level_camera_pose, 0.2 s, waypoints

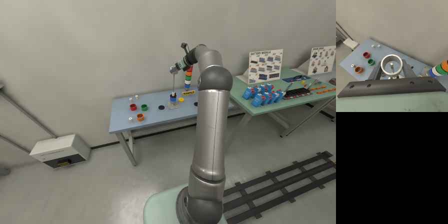R 45 331 775, -60 64 48, 63 1 77, 52. Base. Camera 1395, 0 69 72, 100 0 0
R511583444440564548563501577052 B500500500

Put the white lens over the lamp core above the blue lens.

R511594444440564548563501577042
